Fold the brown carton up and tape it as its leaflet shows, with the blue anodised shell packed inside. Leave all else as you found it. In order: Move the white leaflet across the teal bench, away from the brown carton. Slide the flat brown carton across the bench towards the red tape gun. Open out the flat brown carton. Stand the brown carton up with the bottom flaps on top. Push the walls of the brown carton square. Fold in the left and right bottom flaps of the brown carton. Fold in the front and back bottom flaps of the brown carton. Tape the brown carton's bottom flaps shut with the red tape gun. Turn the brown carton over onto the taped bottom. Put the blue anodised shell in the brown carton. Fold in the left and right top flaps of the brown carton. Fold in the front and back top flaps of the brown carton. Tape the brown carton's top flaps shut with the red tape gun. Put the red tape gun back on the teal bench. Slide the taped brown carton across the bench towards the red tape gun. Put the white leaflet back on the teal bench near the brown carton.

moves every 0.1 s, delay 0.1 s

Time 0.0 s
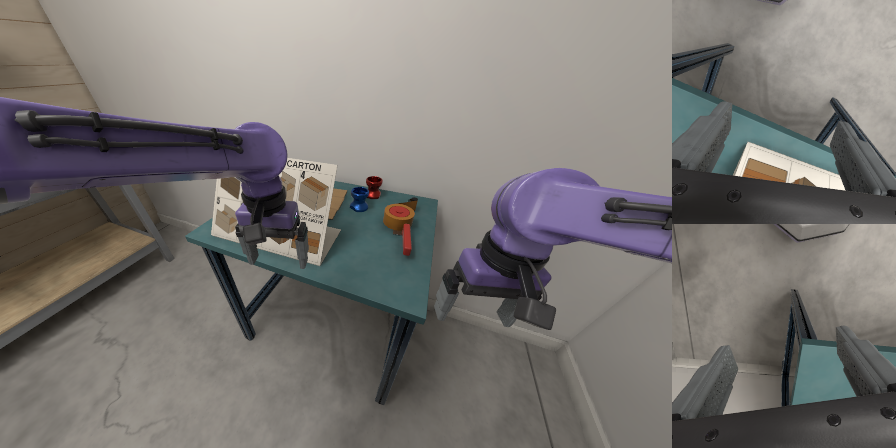C537 R557589305500600500401500511094e607525238 L470584332500600500401500511094e428511262 E506536

hold
E491509
E470528
E449549
E441557
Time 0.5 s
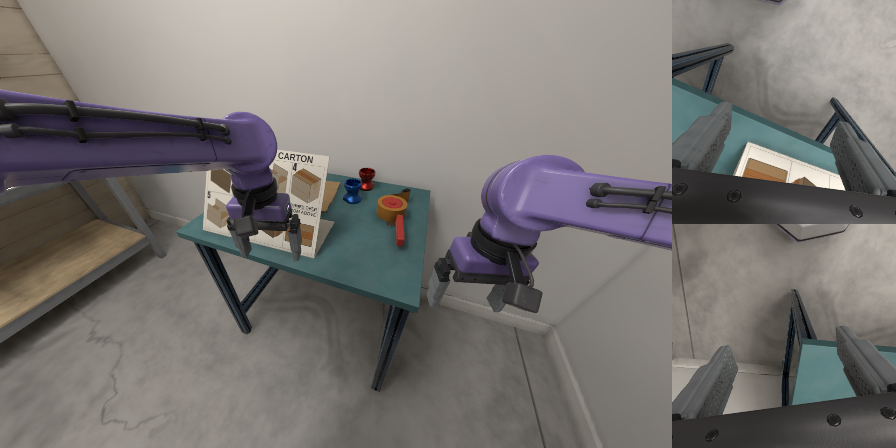C540 R552588308500600500400500505094e607524245 L464583331500600500400500505094e426509258 E503539

E454544
hold
hold
hold
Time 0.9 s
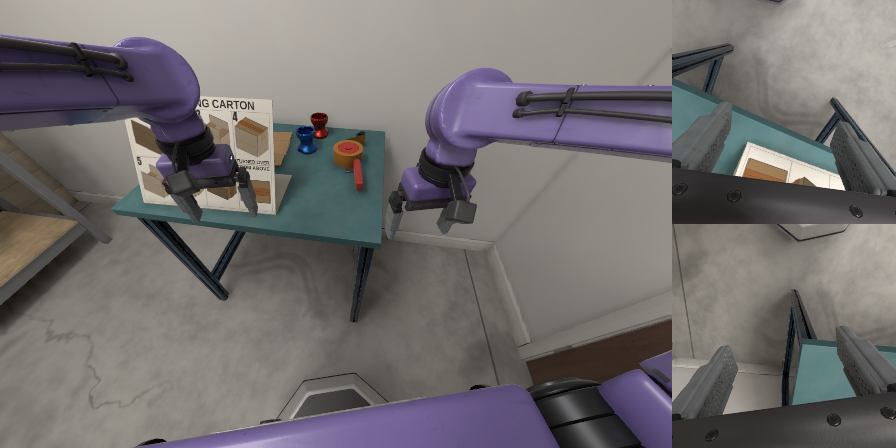C550 R537584319500600500401500487094e602520266 L446580325500600500401500487094e422506246 E492550

hold
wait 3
R500496500e500496500 L500496500e500496500
R500489500e500489500 L500489500e500489500
R500479500e500480499 L500479500e500481500
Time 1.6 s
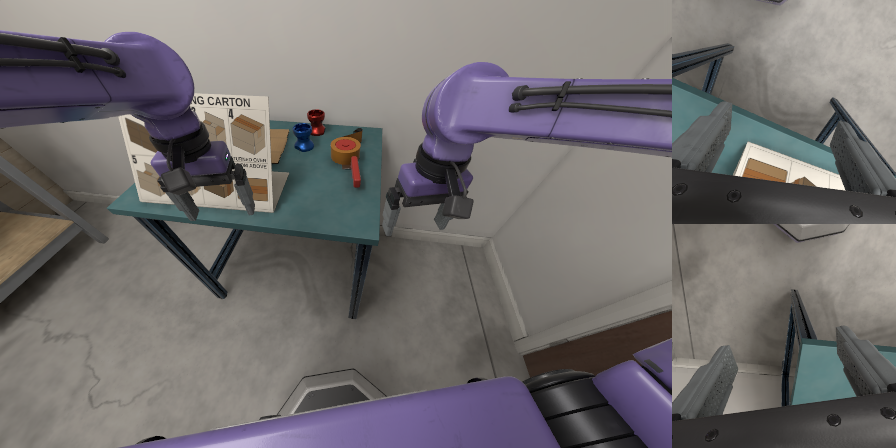C550 R536584319500600500401500486094e602521267 L446579324500600500401500486094e422506246 E492550

R500471500e499475498 L500471500e500475499
R500468499e499473498 L500468500e501474499
R500471499e500474499 L500471500e500474499
R500474500e500474500 L500474500e500474500
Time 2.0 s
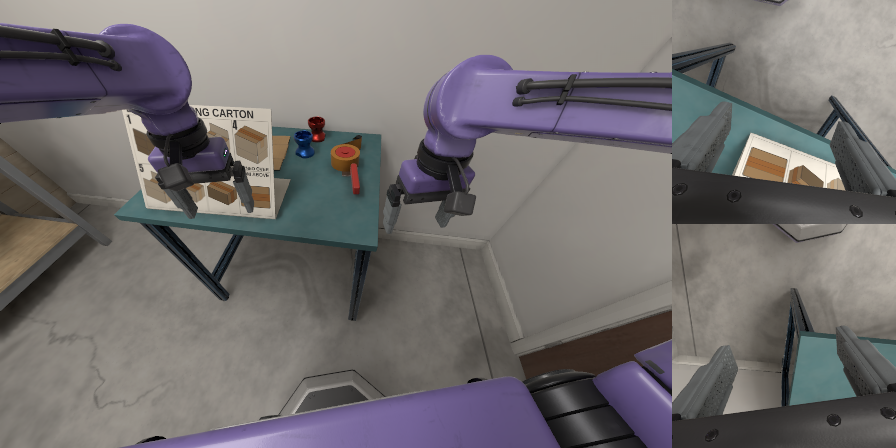C550 R536582319500600500401500486094e602520267 L446578325500600500401500486094e422506246 E492550

R500475500e500474500 L500475500e500474500
R500475500e500474500 L500475500e500474500
R500479500e501475502 L500479499e500475501
R500487500e501482502 L500487499e499481501
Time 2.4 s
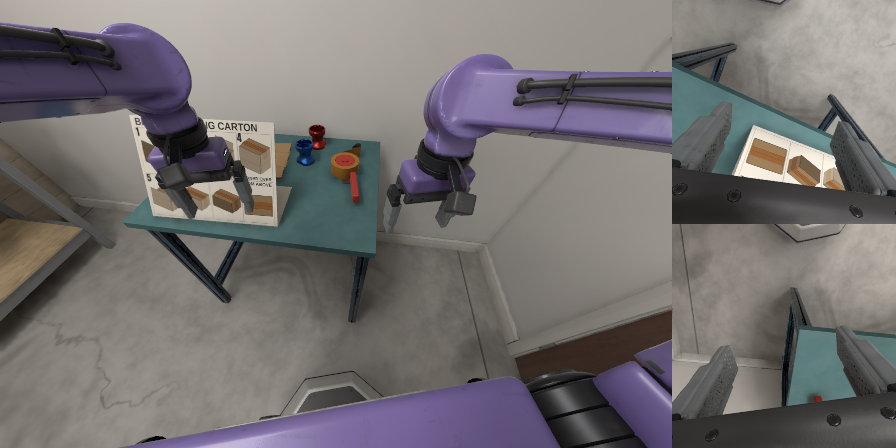C550 R536582319500600500401500486094e602521267 L446578324500600500401500486094e422507246 E492550

hold
hold
hold
hold
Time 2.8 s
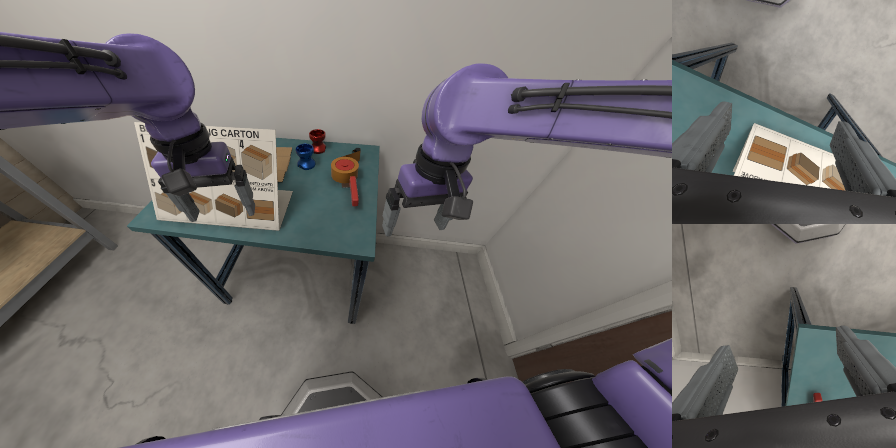C550 R536584319500600500401500486094e602520267 L446580324500600500401500486094e422506246 E492550

L500499500
hold
L501499501500501500500
L506497503498505501500
L514493506496512501500
L525489509493520501500
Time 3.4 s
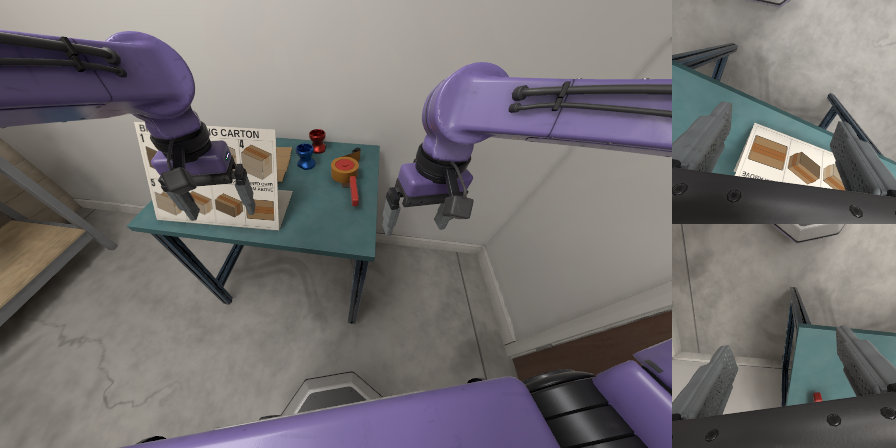C550 R536584319500600500401500486094e602520267 L446579325500600500401500488094e422506247 E492550

L535485512491528500500
L543482513489535499500e515514540
L549480513488541497500e517519545
L552479512487546495500e519524549
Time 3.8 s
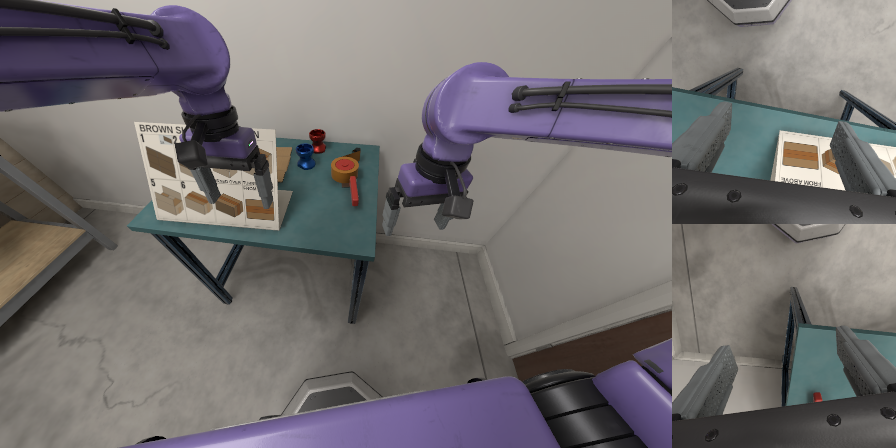C550 R536584319500600500401500486094e602520267 L457574328497599490402499518094e426509257 E492550

L552480512487550492500e521528549
L548482512488551489500e521532548
L541486513489550486500e521535544
L532490514491546484500e519536538
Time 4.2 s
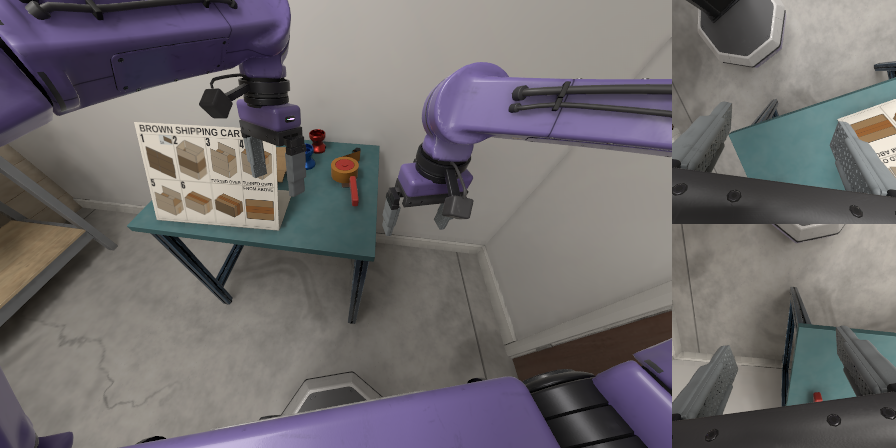C550 R536584319500600500401500486094e602520267 L474567332495597477428513568094e433518273 E492550

L523494514493540483500e518533533
L516498514495533484500e515530525
L511501512496526486500e512525519
L506502509498518490500e508518513
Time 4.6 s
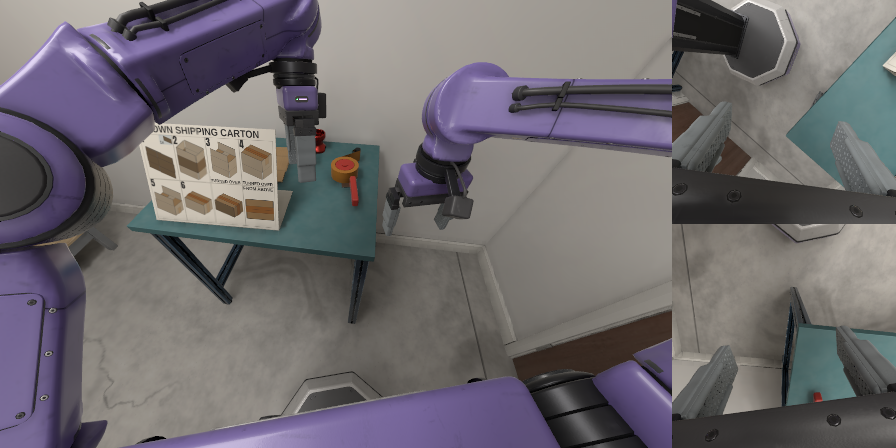C550 R536584319500600500401500486094e602520267 L484564338501595468478531592094e441532287 E492550

L503501505499510494500e504510507
L501500502
hold
L500500500
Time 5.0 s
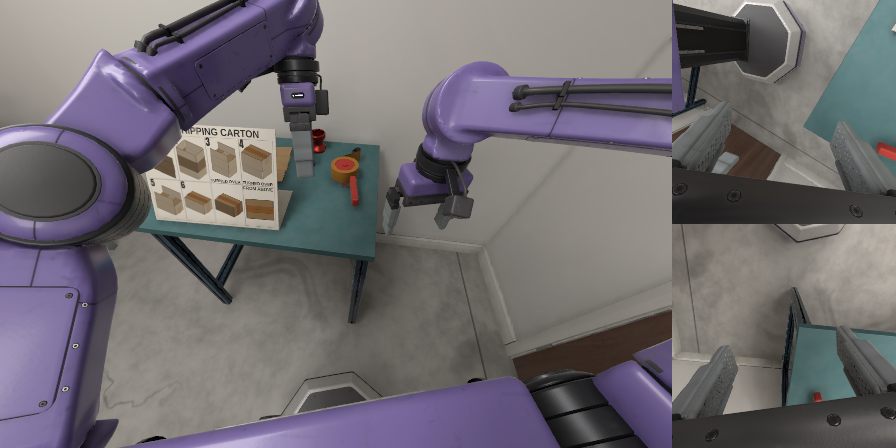C550 R536584319500600500401500486094e602520267 L486565340503594466492534594094e442534288 E492550

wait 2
R500500500500499500500
R499500500500496500500
R498499500500491500500
R496499500500483499500
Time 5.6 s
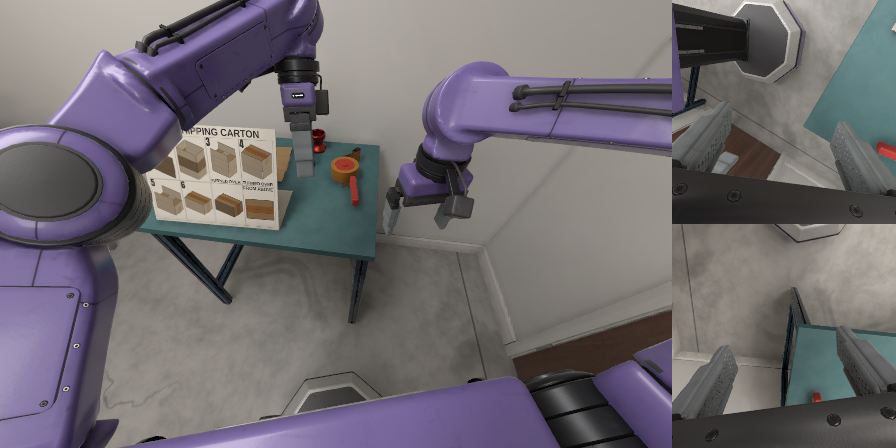C550 R536584319500600500401500485094e602520267 L486565340503594466492534594094e442534289 E492550

R495498501500475499500e503508513
R494497502500467499500e505512517
R494495503500460499500e507515519
R495494505501453499500e507517520
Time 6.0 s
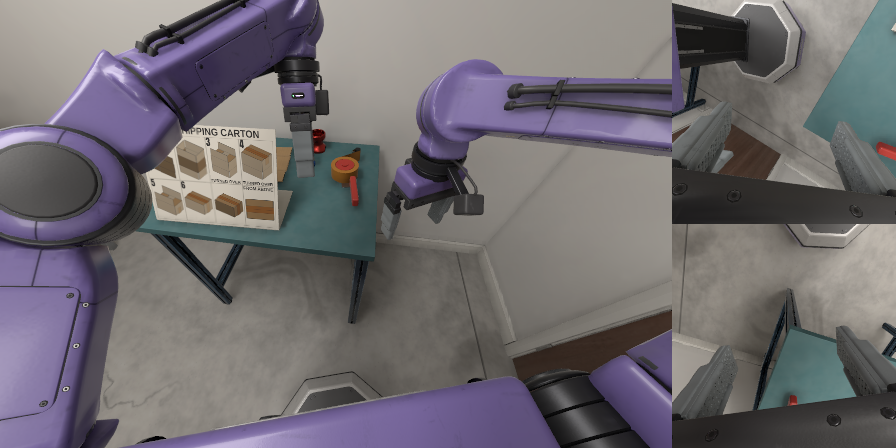C550 R534583320501600500411501454094e603524273 L486565340503594466492534594094e442534289 E492550

R495493507502448499500e508520521
R496491509503444500500e509523521
R499490511503442500500e509525521
R503488514504440499500e510527519
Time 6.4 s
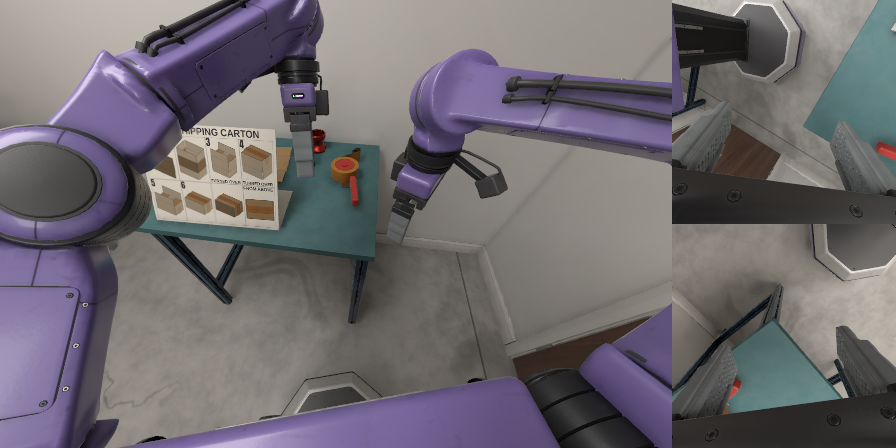C550 R533581322501600503448503415094e605529278 L486565340503594466492534594094e442534289 E492550

R507487517506439498500e511530518
R511486520507439498500e511531515
R516485522508441497500e512532512
R521486524509444496500e512531509
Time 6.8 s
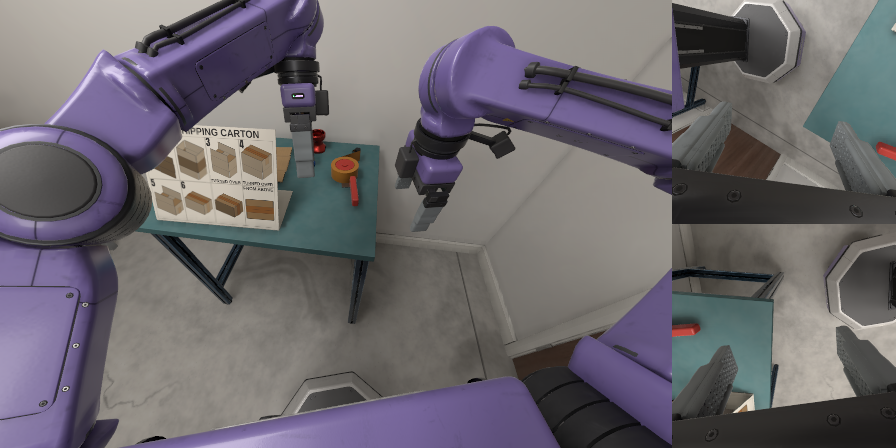C550 R535577327498600509519509402094e609539285 L486565340503594466492534594094e442534289 E492550

R525487524510447495500e513531506
R529488524510450493500e512529504
R533489523510454492500e512528501
R535490522510459491500e511526499
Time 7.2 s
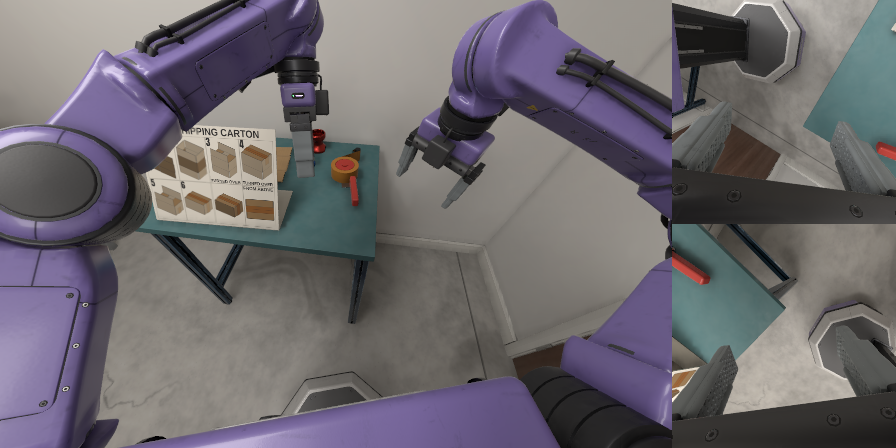C550 R543572335495598518575516436094e613550287 L486565340503594466492534594094e442534289 E492550

R536492520509463490500e510523497
R535493517508468490500e509518495
R532494515506473490500e508515495
R528495511505478491500e506512496
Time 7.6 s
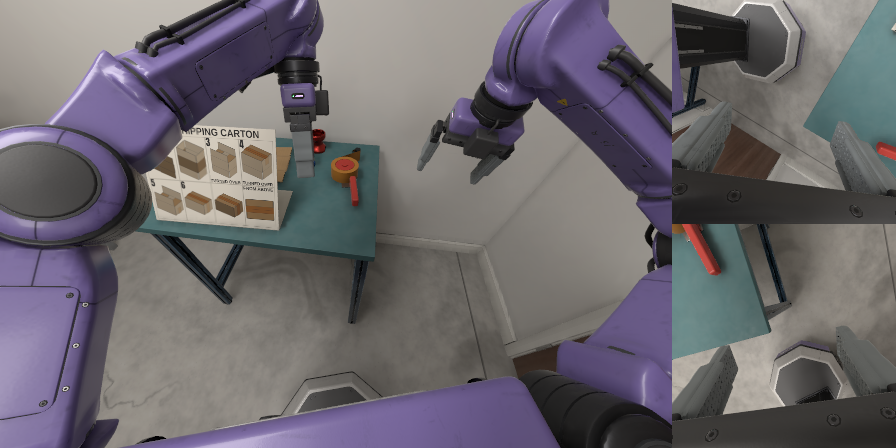C550 R557568343496596527598509483094e617559286 L486565340503594466492534594094e442534289 E492550

R523497509504483492500e505509496
R518498506503488494500e504506496
R511498503502493496500e502504498
R505499501
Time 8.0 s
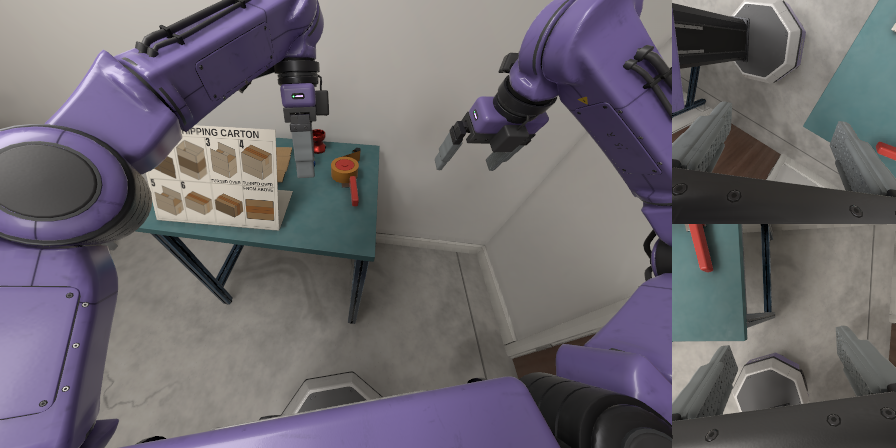C550 R564568346498595530600502502094e619562285 L486565340503594466492534594094e442534289 E492550

hold
hold
hold
hold
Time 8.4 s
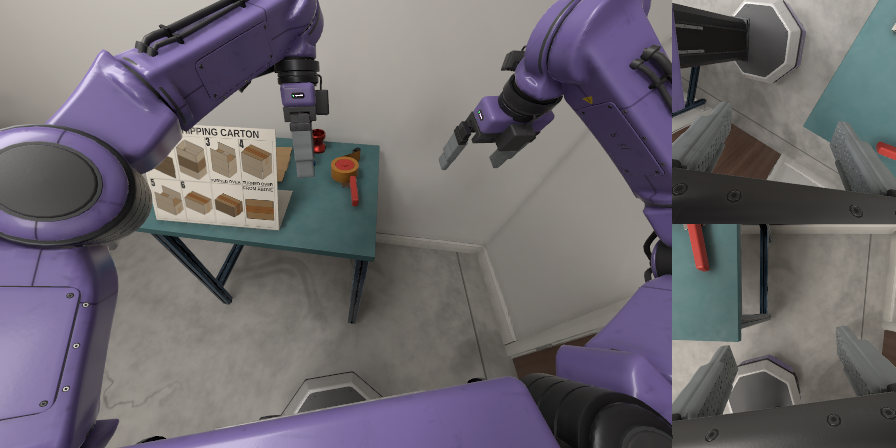C550 R566567346499595531600500505094e619562285 L486565340503594466492534594094e442534289 E492550

B500500501
B501500506
B502500512
B502500519
R499500501 B503500526
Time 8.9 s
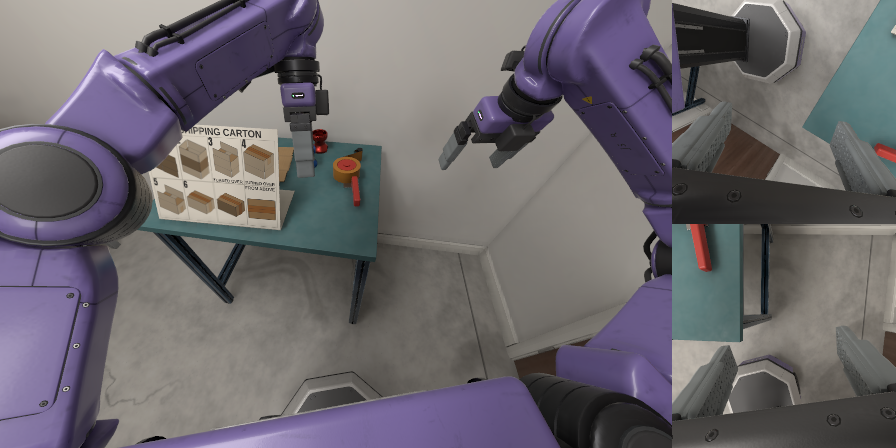C550 R565567346499595531600500505094e619562285 L485565340503594466492534594094e442534289 E492550

B504500533
L498500500 B505500538
R498500501 B506500544
B507500550
